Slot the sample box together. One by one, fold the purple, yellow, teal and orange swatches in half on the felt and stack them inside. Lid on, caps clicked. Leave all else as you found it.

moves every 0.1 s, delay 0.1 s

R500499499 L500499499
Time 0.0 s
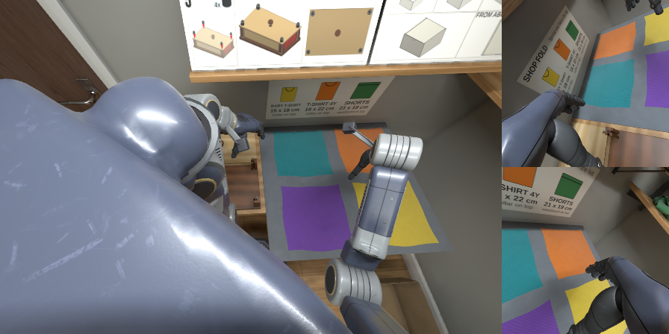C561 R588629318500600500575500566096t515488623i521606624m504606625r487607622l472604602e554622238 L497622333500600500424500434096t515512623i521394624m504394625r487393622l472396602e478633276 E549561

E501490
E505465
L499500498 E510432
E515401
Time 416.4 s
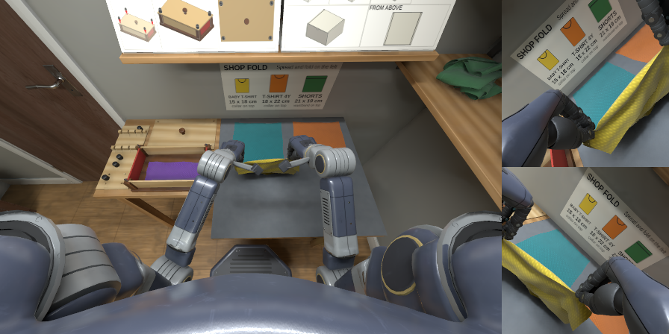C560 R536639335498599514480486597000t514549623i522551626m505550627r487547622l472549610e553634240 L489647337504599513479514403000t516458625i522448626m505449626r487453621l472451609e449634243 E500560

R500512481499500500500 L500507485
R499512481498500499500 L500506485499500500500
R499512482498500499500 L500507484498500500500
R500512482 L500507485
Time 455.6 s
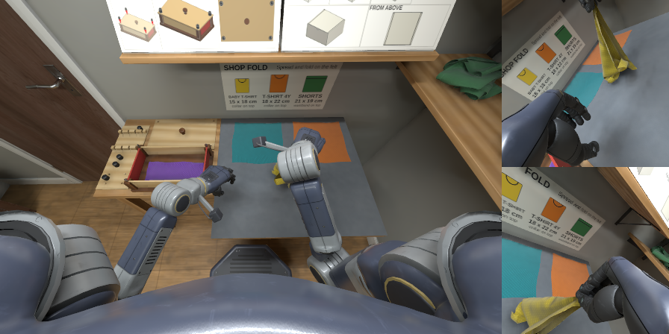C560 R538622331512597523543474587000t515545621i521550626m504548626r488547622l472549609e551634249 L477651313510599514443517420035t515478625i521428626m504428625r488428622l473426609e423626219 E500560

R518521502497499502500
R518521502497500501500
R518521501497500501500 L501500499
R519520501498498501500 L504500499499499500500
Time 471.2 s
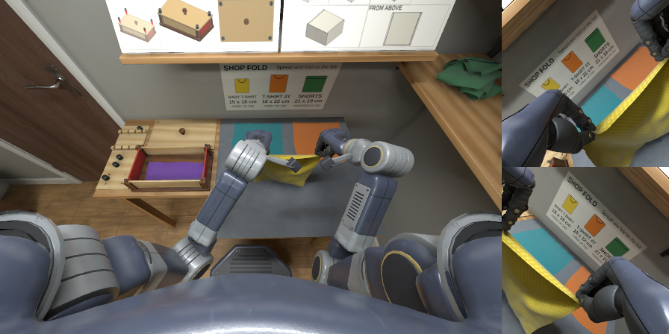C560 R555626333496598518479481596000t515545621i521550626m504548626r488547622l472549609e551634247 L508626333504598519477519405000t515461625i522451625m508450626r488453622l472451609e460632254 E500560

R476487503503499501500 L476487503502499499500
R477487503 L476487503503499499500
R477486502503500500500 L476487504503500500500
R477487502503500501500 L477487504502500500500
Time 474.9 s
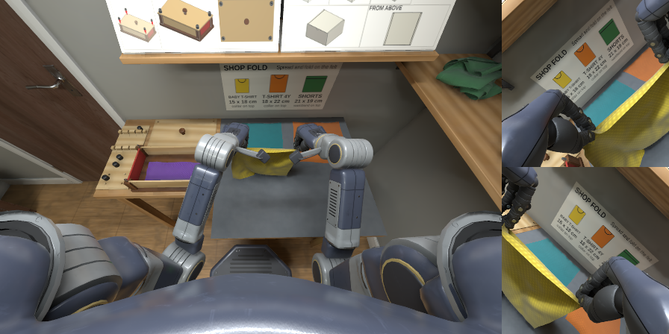C560 R540629339495598520478479595000t515545621i521550626m504548626r488547622l472549609e551634246 L493629340505598521478522405000t515461625i522451625m508450626r488453622l472451609e455633252 E500560

R499516483498500499500 L500516483498500500500
R499516483498500500500 L500516483498500500500
R500517483498500500500 L500517483498500501500
R500517483497500499500 L500517484498500501500
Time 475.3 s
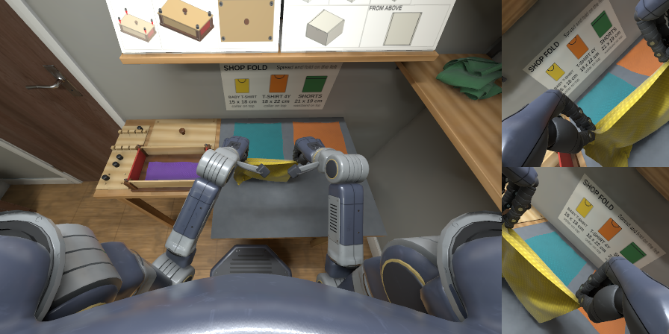C560 R540637332496598517478482596000t515545621i521550626m504548626r488547622l472549609e552633235 L493636333504598518477518404000t515461625i522451625m508450626r488453622l472451609e449634245 E500560

R500517483 L500517484498500500500
R499517483498500500500 L500517483497500500500
R499516482498500500500 L500517483
R499516483498500499500 L499517483498500501500
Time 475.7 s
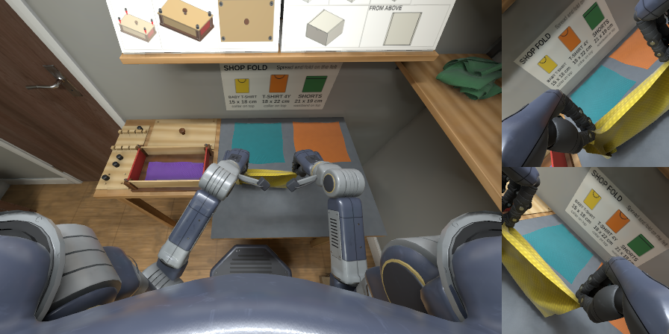C560 R540644325496599514478486597000t515545621i521550626m504548626r488547622l472549609e553632225 L493644326503599514477515404000t515461625i522451625m508450626r488453622l472451609e443634239 E500560

R500517483498500499500 L499517483498500501500
R500517483498500500500 L500517484498500500500
R500517483498500500500 L500517484498500500500
R500517483498500499500 L500517483498500501500
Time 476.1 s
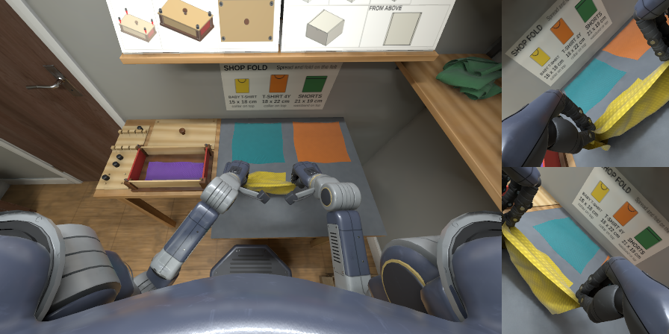C560 R540652318497599511478489597000t515545621i521550626m504548626r488547622l472549609e554628215 L493652319503599511477512403000t515461625i522451625m508450626r488453622l472451609e437633234 E500560

R500517483498500499500e506491481 L500516483498500501500
R499517483498500500500 L500516483498500500500
R500517483498500500500 L499517483498500500500
R500517483498500499500 L499517483498500501500
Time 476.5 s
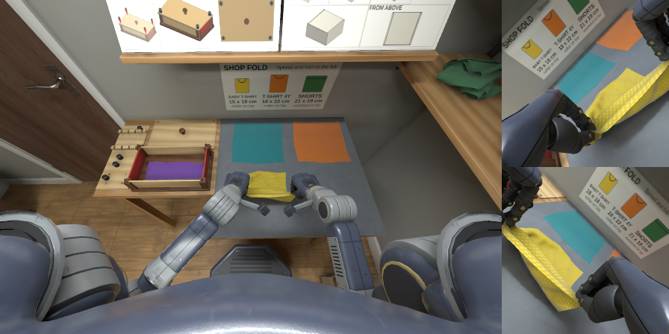C560 R539660310498600508478492597000t515545621i521550626m504548626r488547622l472549609e555624207 L492659312502600508477509403000t515461625i522451625m508450626r488453622l472451609e431631230 E500560

R500517483498500499500 L500517483498500501500e487496496
R500516483498500499500 L500517484498500500500e488496497
R499517483498500500500 L500517484497500500500e490495496
R499517483498500500500 L500517484
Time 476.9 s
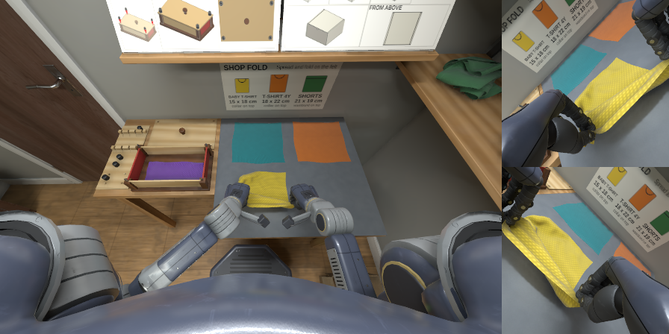C560 R540667303499600505478495597000t515545621i521550626m504548626r488547622l472549609e556619200 L492667305501600505477505403000t515461625i522451625m508450626r488453622l472451609e426629227 E500560

R500517483498500499500 L500517484498500501500
R500517483498500499500 L500517483498500501500
R500516484498500500500 L500517484498500501500
R500513487498500500500 L500513487498500500500
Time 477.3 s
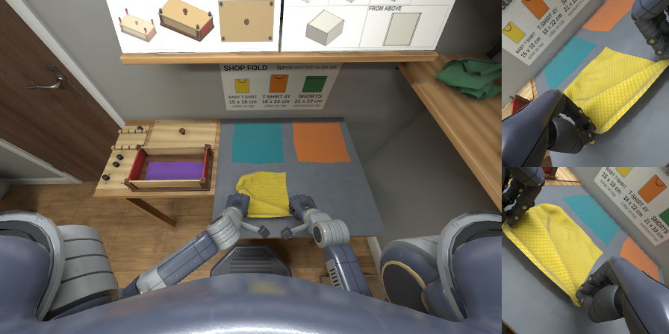C560 R539675296500600502478498598000t515545621i521550626m504548626r488547622l472549609e557615194 L492675297500600502477502403000t515461625i522451625m508450626r488453622l472451609e422627225 E500560

R500509490t504524488i497479490 L500509491t505463481m497511494r500499500
R500505495t503514494i498489495m501498497r499506501l499506501 L499505495t503475488i498511495m496504497r499493501l499494501
R500502498t501492502i500508500m500513500r499516501l498517501 Lt501499497i499491500m497491499r499479502l498484501
Rt500476504i500519501m500525502r499523500l500524500 Lt500517500i500479501m497481500r499479500l500477500
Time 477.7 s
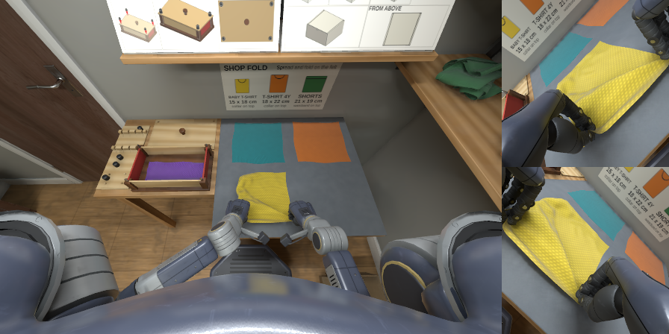C560 R539678293500600500478500598000t515546621i521552626m504549626r487550622l471552610e557613192 L492678294500600500477500403000t515460624i523451625m506449626r487450622l471448610e420626224 E500560

Rt499471504i500518500m500520500r500517499l501518500 Lt501522501i499476501m499482500r501485499
Ri500516500m500514499r501508499l501509499 Lt500521501i498481499m499486500r501493498
Rt500492500i500508499m500505498r501506499l501505499 Lt500508500i499492499m499492500r501494499l501494499
Li499499499
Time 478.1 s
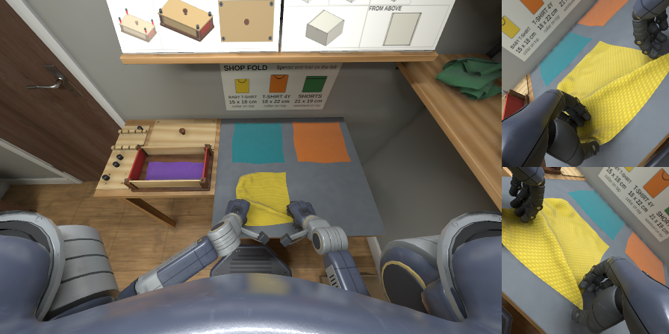C560 R539678292500600500478500598037t515519625i521571626m504572625r487569622l472572610e557613192 L492678294500600500477500403037t515480624i521427625m504430625r488431622l472427609e420626224 E500560

Rt500501500r500504500
hold
R500499500 L500499500
R499495501 L500495501500501500500
R499490503500499500500 L500490502
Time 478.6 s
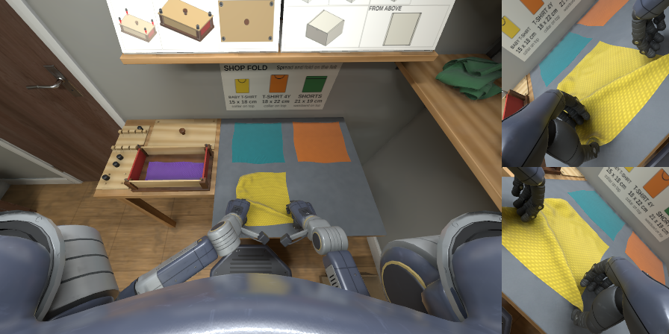C560 R539678293500600500478500598038t515520625i521573625m504573625r488574622l472575609e557613192 L492678294500600500477500403038t515480624i521427625m504427625r488427621l472424609e420626224 E500560

R498485505 L500485503500501500500
R497481506500498500500 L499481505
R496481508 L499480507500502500500
R496482510500498500500 L500483508
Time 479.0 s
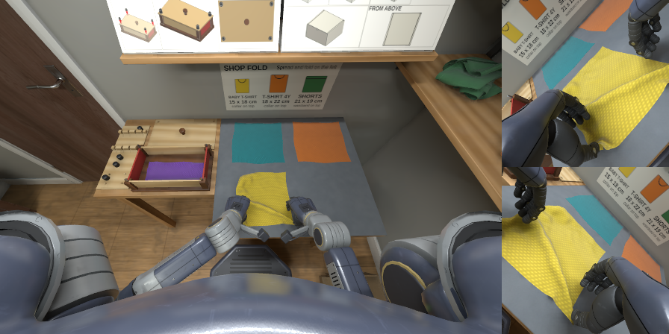C560 R538672295500600500476500597038t515520625i521573625m504573625r488574622l472575609e557614193 L492672296500600501476501403038t515480624i521427625m504427625r488427621l472424609e421627225 E500560

R497486513 L499487511
R497491515 L499491515500501500500
R497495519 L499495519
R497498521 L499498521
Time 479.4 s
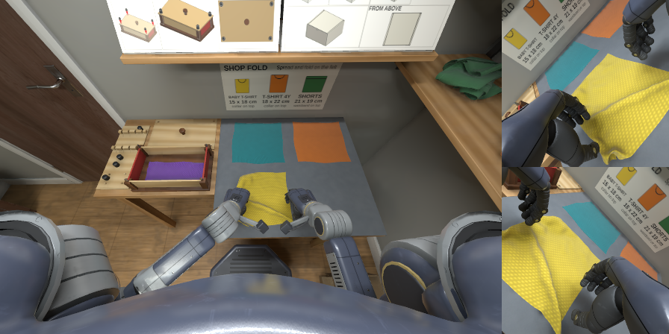C560 R537666300500600500475500597038t515520625i521573625m504573625r488574622l472575609e557619199 L492666301500600500474500404038t515480624i521427625m504427625r488427621l472424609e424628226 E500560

R498500522 L499500521
R498500521 L499500521
R498500517 L499500517
R498499512 L499499512
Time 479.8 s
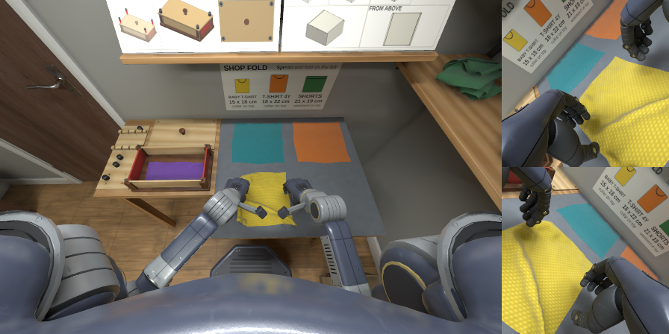C560 R536666310500600500475500597038t515520625i521573625m504573625r488574622l472575609e556625209 L491666310500600500473500404038t515480624i521427625m504427625r488427621l472424609e431631229 E500560

R499499505
hold
L500500499
hold
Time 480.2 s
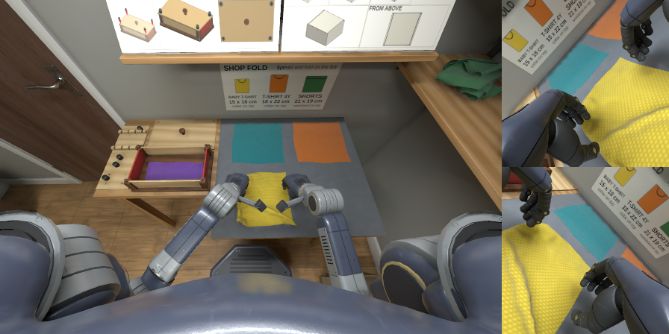C560 R536666313500600500475500597038t515520625i521573625m504573625r488574622l472575609e555627213 L491666313500600500473500404038t515480624i521427625m504427625r488427621l472424609e433631231 E500560

R500500500t500497500i500504500m500504500r500504500l500504500 Lt500503500i500496500m500496500r500496500l500496500
R498503500 L499500499
R496506500m500503500 L498500499m500497500
R494509499 L497500499
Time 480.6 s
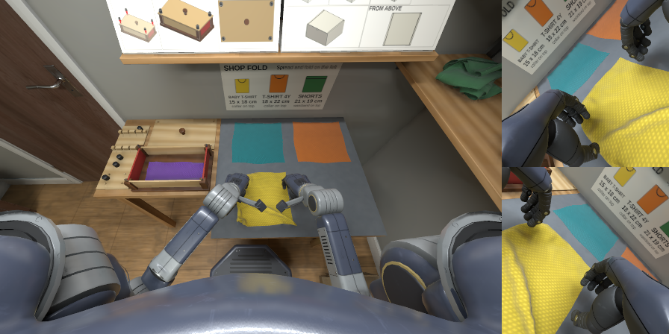C560 R535666313500600500475500597043t515518625i521576625m504576625r488576622l472578609e555627213 L491666314500600500473500404043t515482624i521424625m504424626r488424621l472421609e433631231 E500560

R493511500 L496500499501500500500
R493512500 L496501499
R492512500 L496501499501500500500
R493512500 L496501499
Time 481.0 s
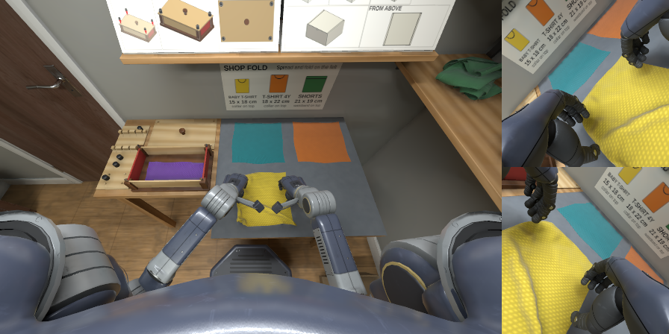C560 R532671313500600500475500597045t515517625i521577625m504577625r488577622l472579609e556627213 L490666314500600501473501404045t515483624i521423625m504423626r488423621l472420609e432631230 E500560

R494513501 L495501499501500500500
R496514500 L496501499
R498513499 L496501499
R499511499 L497500499
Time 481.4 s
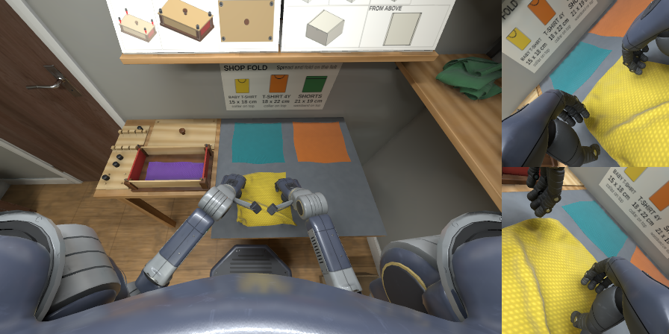C560 R530677314500600500475500597045t515517625i521577625m504577625r488577622l472579609e556627214 L488667314500600502473502404045t515483624i521423625m504423626r488423621l472420609e431630228 E500560

R500508499 L498500499
R503504499 L501501500501500500500
R506502499 L504501500
R510502499 L508501499
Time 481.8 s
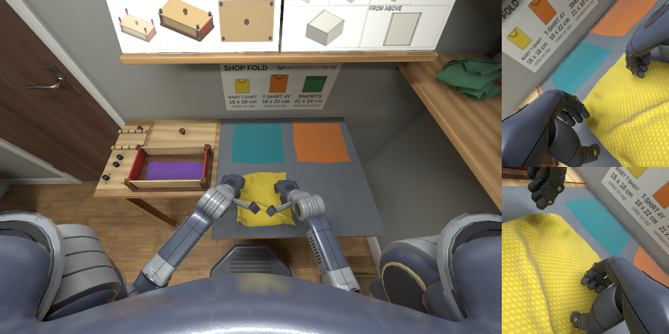C560 R530680314500600500475499597045t516517625i521577625m504577625r488577622l472579609e556627214 L487667314500600503473503404045t515483624i521423625m504423626r488423621l472420609e430630228 E500560

R513502499 L511501499
R514502498t497499499 L512500499
R514501498 L512500500
R514501499500500499500 L511501499
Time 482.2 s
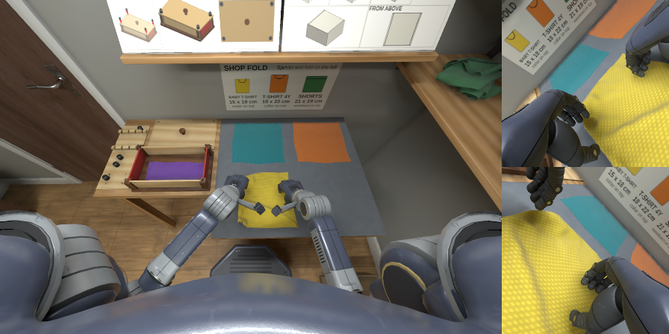C560 R534680314499600500475500597044t517518624i521577625m504577625r488577622l472579609e556627213 L491668314500600503473503404045t515483624i521423625m504423626r488423621l472420609e432631230 E500560

R514501499t497499500 L511501499
R513501498t498499500 L511501499
R513501498t500500501 L512501499
R514501499i499499500 L512501500
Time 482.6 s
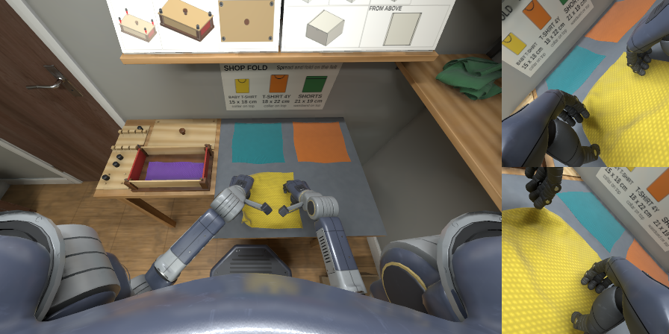C560 R540680314500600501475499597046t514517624i521577625m504577625r488577622l472579609e555627212 L496668314500600503473503404045t515483624i521423625m504423626r488423621l472420609e434632232 E500560

R514501499 L511501500
R514501499t499499500 L511501499
R514501498 L511501499
R513501498 L511501499
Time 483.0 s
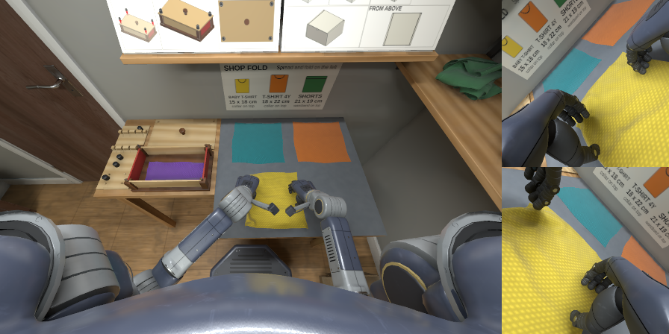C560 R545680314500600500475500597044t516518625i521577625m504577625r488577622l472579609e555627212 L501669314500600503473503404045t515483624i521423625m504423626r488423621l472420609e436633235 E500560

R512501499t498499500 L511501499
R511501499i501500500 L509501499
R508501499t497499500 L506501499
R504501499
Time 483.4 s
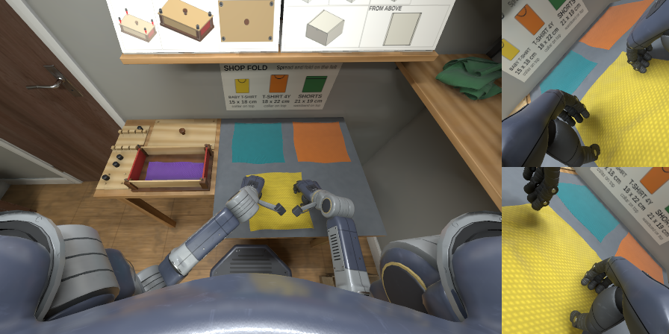C560 R550680314500600500475500597044t516517624i521576625m504577625r488577622l472579609e554627212 L505670313500600503473503404045t515483624i521423625m504423626r488423621l472420609e438633237 E500560

hold
Rt498498500i500501500
Rt498498500
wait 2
R501500498i499500500 L500501499
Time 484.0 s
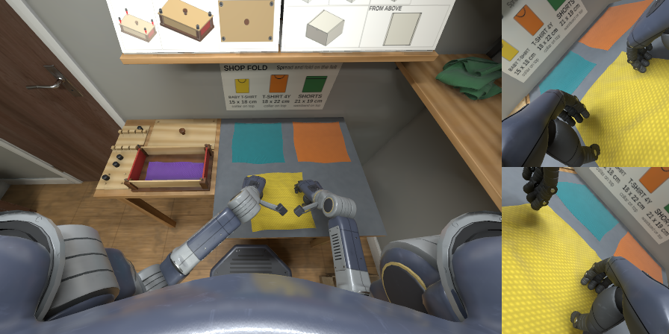C560 R551680314500600500475500597045t515517624i522577625m504577625r488577622l472579609e554627212 L506670313500600503473503404045t515483624i521423625m504423626r488423621l472420609e439633237 E500560

R501498498 L500503499500499500500
R500496499 L500506498
R499495500500499500500t501500500 L500507498500498499500
R498496500500498500500t501501500 L499508497
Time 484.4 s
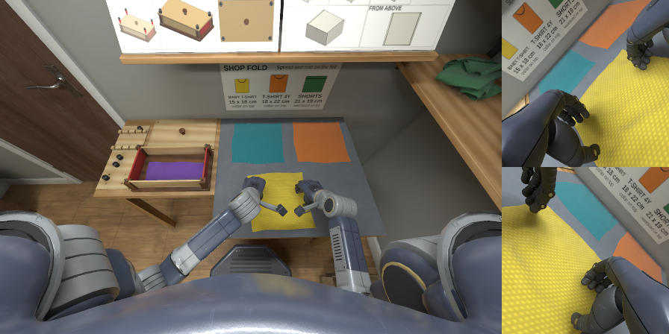C560 R551679314500600500475500597046t513515624i521577625m504577625r488577622l472579609e554627212 L506672313500600503474503403045t515483624i521423625m504423626r488423621l472420609e438633237 E500560

R497498500500497500500 L499508497500498500500
R497499501500497500500t501501500 L499508497
R498499501500497500500 L499508498500499500500
R497499500500497500500 L499508498499498500500
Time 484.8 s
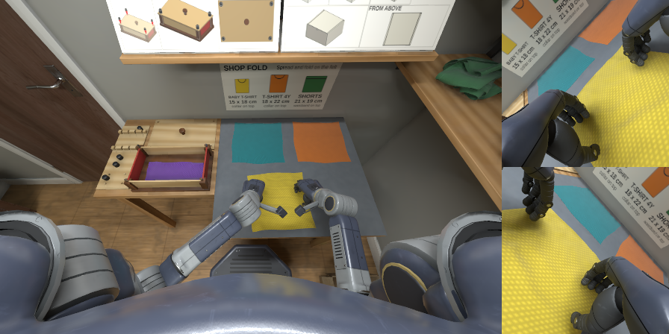C560 R550679314500600500471500596046t514516624i521577625m504577625r488577622l472579609e555627213 L506675312501600503477503403045t515483624i521423625m504423626r488423621l472420609e438633237 E500560

R497500499500497500500 L499508498
R498502500500497500500 L500508499
R499504500 L500508499
R499504499 L500506499
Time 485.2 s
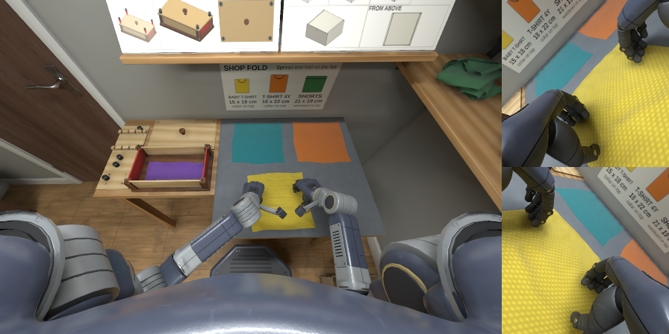C560 R549679314500600500467500594046t515516624i521577625m504577625r488577622l472579609e555628214 L506679312501600502479502402045t515483624i521423625m504423626r488423621l472420609e437633237 E500560

R499504499 L499505499
hold
hold
Ri501500500
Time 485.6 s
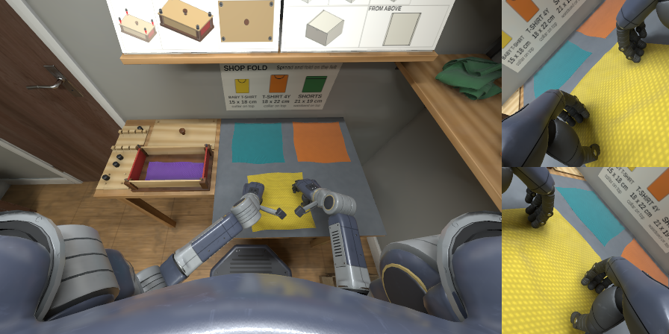C560 R549680315500600500467500594046t515516624i521577625m504577625r488577622l472579609e555628214 L506680312501600502479502402045t515483624i521423625m504423626r488423621l472420609e437633237 E500560

Lt500501500
Rt500505500i501496500m500496500r500496500l500496500 Lt500496500i500504500m500505499r500504500l500505500
Rr500495500l500495500 Lt500495500m500505500r500505500l500506500
Ri500495500m500495500r500495500l500495500 Li500504500m500505500l500506500
Rt500505500i500495500m500495500r500495500l501495500 Li500504500m500505500r500505500l500506500
Rt501505500m500496500r500495500l501495500 L499502500501500500500t500495500i500504500m500505500r500505500l500506500
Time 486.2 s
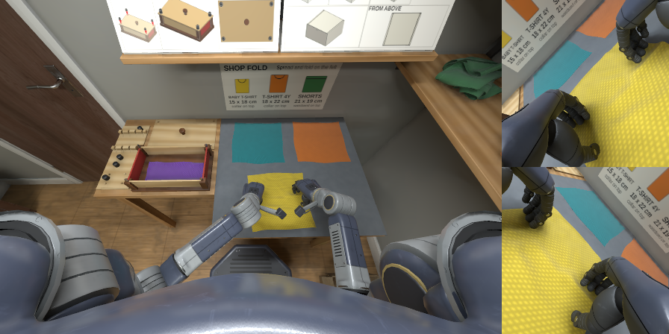C560 R549680315500600500467500594040t514518625i521574625m504573625r488573622l472575609e555628214 L506680312501600502479502402039t515482624i521427625m504428625r488427621l472426609e438633237 E500560

Rt501505500i500495500m500496500r500495500l500495500 Li500504500m500505500r500505500l500505500
Rt501506500i500495500m500496500r500495500l500495500 Lt500499500i500504500m500505500r500505500l500505500
Rt501506500i500495500m500496500r500495500l500495500 L499502500i500504500m500505500r500505500l500505500
Rt500507500i500494500m500496501r500495500l500495500 Li500504500m500505500r500505500l500505500
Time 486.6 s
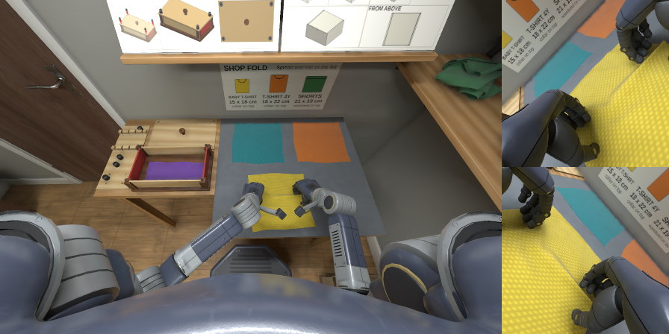C560 R549680315500600500467500594033t515521625i521570626m504568625r488567622l472569609e555628215 L506680312501600502479502402034t515481625i521431625m504434625r488433621l472432609e437633237 E500560

Rt500507499i500494499m500496500r500495500l500495500 Li500504500m500505500r500505500l500505500
Rt500508499i500494500m500495500r500495500l500495500 Li500504500m500505500r500505500l500505500
Rt500508500i500494500m500494500r500495500l500495500 Li500504500m500505500r500505500l500505500
Rt500507500m500495500r500495500l500495500 Li500504500m500505500r500505500l501505500
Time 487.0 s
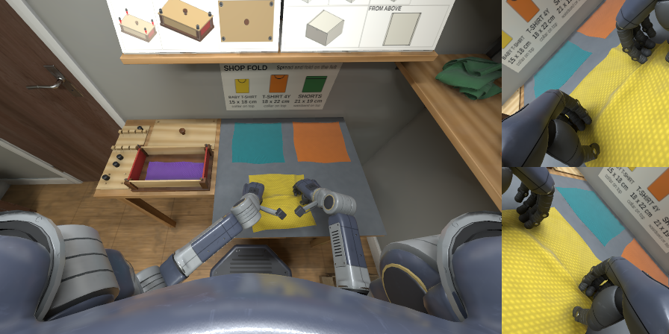C560 R549680315500600500467500594023t515525625i521564625m504563625r488561622l472563609e555628214 L506680312501600502479502402028t515482625i521436625m504440625r488439622l472439609e437633237 E500560

Rt500506500i500494500m500495500r500495500l500495500 Li500504500m500505500r500505500l501505500
Rt500508499i500493499m500494499r500495500l500495500 Li500504500m500505500r500505500l500505500
Rt500508499i500493499m500495500r500495500l500495500 Li500504500m500505500r500505500l500505500
Rt500507499i499493499m500495500r500494500l500494500 Li500504500m500506500r500505500l500505500
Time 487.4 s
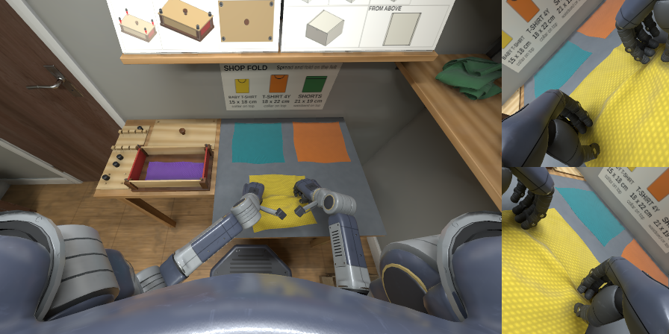C560 R549680315500600500467500594011t515532625i522559626m504556625r488555622l472556609e555628214 L506680312501600502479502402023t515482625i521441625m504446626r488445622l473445609e437633237 E500560

Rt501503500i499494500m500495500r500494500l500494500 Li500505500m500506500r500505500l500505500
Rt501501500i500495500m500495500 Li500505500r500505500
Ri500494499m500495500 Li500505500
Rt501509497m500498499 Li500505500
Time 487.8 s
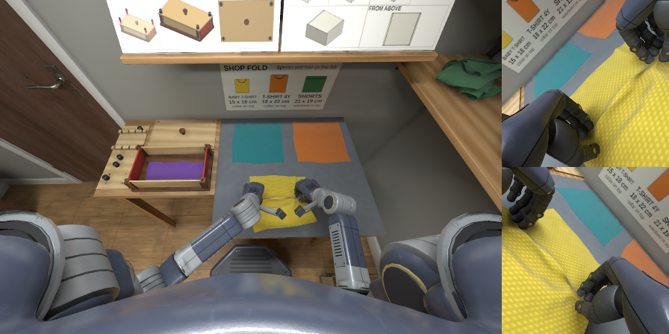C560 R549680315500600500467500594002t514534625i521553626m504550625r487548622l472550609e555628214 L506680312501600503479503402017t515482625i521446625m504452626r488451622l472451609e437633237 E500560

Rt502524492i499489495m500496497 Lt500499500i500505499
Rt504536484i498483492m501492495 Lt500486499m500503499
Rt505538481i498481490m501491495 Lt502471494i499510496m501506497
Ri497480490 Lt504459487i499515493m501509495
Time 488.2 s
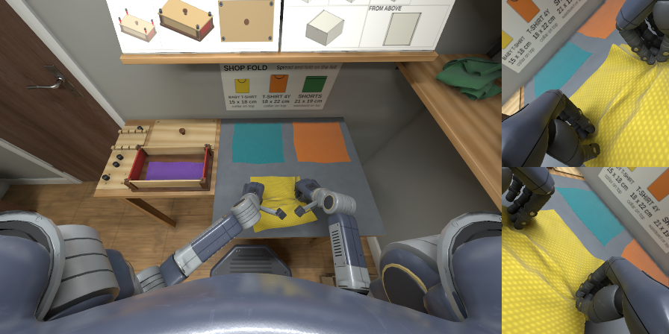C560 R549680315500600500467500594000t515538624i522551626m504549625r487547622l472549609e555628214 L506680312501600502479503402012t515481625i520453624m504453626r488453622l472451609e437633237 E500560

Rm501491495 Lt504463484i498516492m501508495
hold
Lt504465484
Lt504465484i498517491
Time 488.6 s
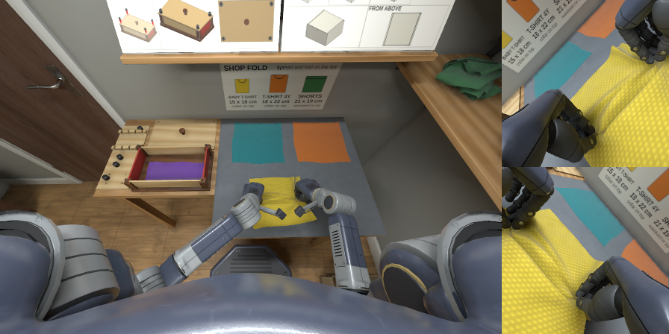C560 R549680315500600500467500594000t515539624i522551626m505549625r487547622l472549609e555628214 L506680312501600502479502402000t515469624i521455624m505457624r488453622l472451609e437633237 E500560

Lt504465484
Lt504465484
L500501500
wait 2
R500500498 L500499500
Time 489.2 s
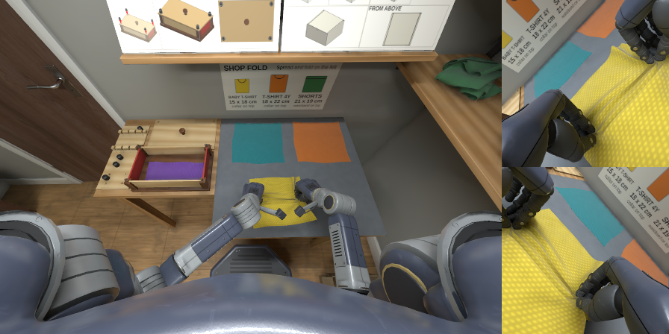C560 R549680315500600500467500594000t515539624i522551626m505549625r487547622l472549609e555628214 L506680312501600502479502402000t515468624i521454624m505456624r488453622l472451609e437633237 E500560

R500498498 L500497500
R500496499 L500494500
R500493499 L499492499
R500491499 L499492499
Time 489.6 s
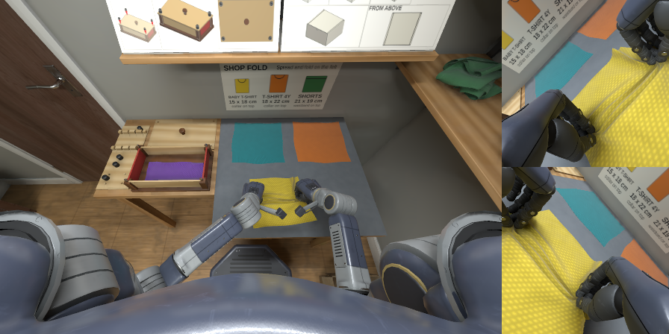C560 R549679314500600500467500594000t515540624i522551626m505549625r487547622l472549609e555628214 L506679312501600502479502402000t515468624i521454624m505456624r488453622l472451609e437633236 E500560

R500491499 L500492499
R500492500 L500492499
R500492500 L500492499
R500491499 L500491500
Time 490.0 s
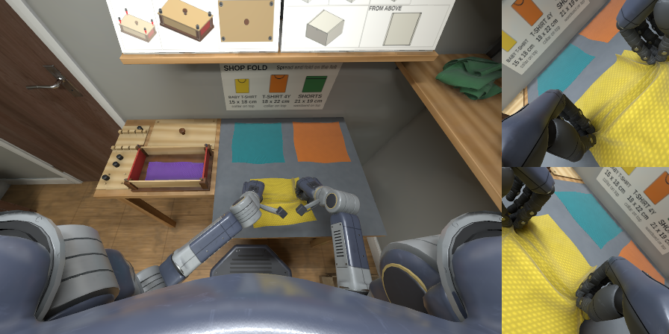C560 R549675314500600500467500594000t515540624i522551626m505549625r487547622l472549609e555628214 L506675312501600502479502402000t515468624i521454624m505456624r488453622l472451609e437633237 E500560

R500492499 L499491499
R500494499 L499494499
R500495500 L500496499
R500497499 L500497499
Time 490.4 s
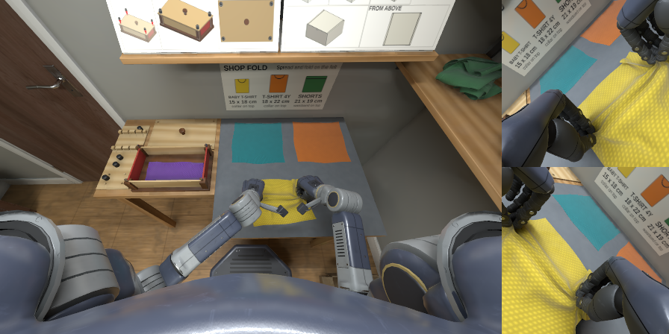C560 R549672314500600500467500594000t515540624i522551626m505549625r487547622l472549609e555628214 L506672312501600502479502402000t515467624i521454624m505456624r488453622l472451609e438633237 E500560

hold
hold
hold
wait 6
R499497499 L499497500
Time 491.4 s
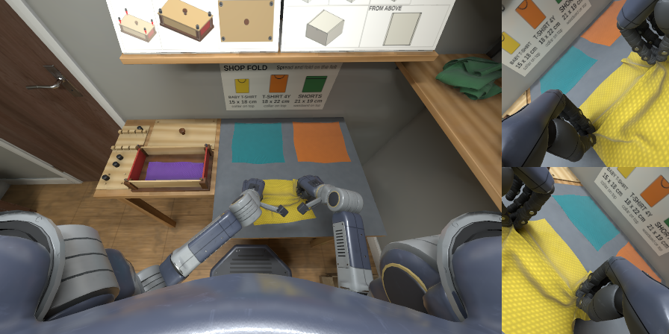C560 R549672314500600500467500594000t515540624i522551626m505549625r487547622l472549609e554628214 L506672312501600502479502402000t515467624i521454624m505456624r488453622l472451609e438633237 E500560

R499494499 L499494500
R499491499 L500491499499500500500
R500489499 L500489499
R500488499500501500500 L499488500500501500500
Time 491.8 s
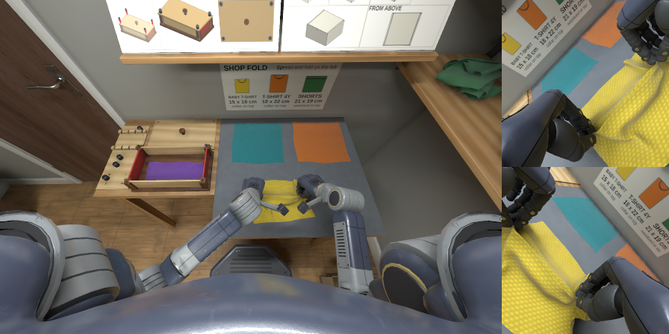C560 R549669314500600500467500594000t515540624i522551626m505549625r487547622l472549609e554628214 L506669312501600501479502402000t515467624i521454624m505456624r488453622l472451609e438633237 E500560

R499488499 L499489500500501500500
R498488499 L499488499
R499488499 L499488499499500500500
R499488499 L499488499
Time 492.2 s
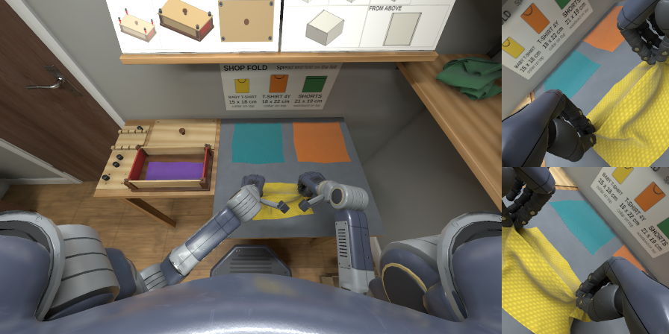C560 R549664314500600500467500595000t515540624i522551626m505549625r487547622l472549609e554628215 L505664312501600501478501403000t515467624i521454624m505456624r488453622l472451609e439633238 E500560

R499488499500501500500 L499489500499501500500
R499488499 L499489500
R499489498 L499488499
R499488498 L498488499
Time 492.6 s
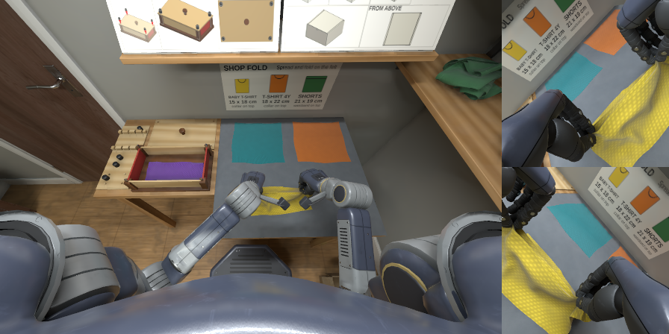C560 R548659314500600500468500595000t515540624i522551626m505549625r487547622l472549609e554629216 L505659312501600500477500403000t515467624i521454624m505456624r488453622l472451609e441634239 E500560

R499488498500501500500 L498488499500501500500
R498488498 L498488499
R498489498 L498488499
R498488498 L498489499500501501500
